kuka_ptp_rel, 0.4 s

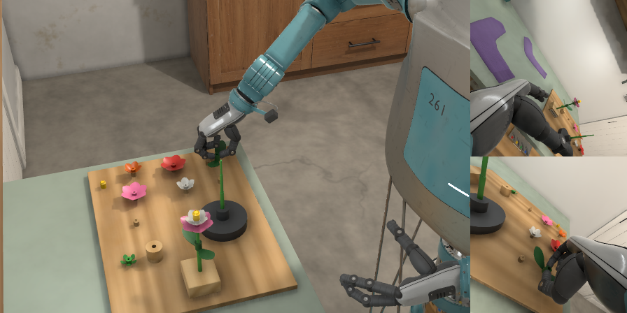R joints -30 65 -1 112 18 -38 63, 354 -446 37, 5 4 -100, 96 -27 4, 1, tips 17 34 106, 18 57 108, 7 44 67. L joints -32 22 -20 132 37 -15 76, 303 54 180, 30 -95 2, -88 -27 40, 96, tips 15 12 123, 21 -106 124, 4 -106 125. Torso joints 358. Camera 787 598 924, -33 -72 -62, -90 43 -1

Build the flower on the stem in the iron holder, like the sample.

R: PTP_REL {A1 -7.86, A2 10.20, A3 8.54, A4 7.97, A5 7.26, A6 0.56, A7 -1.55}
R: GRIP(0.0)
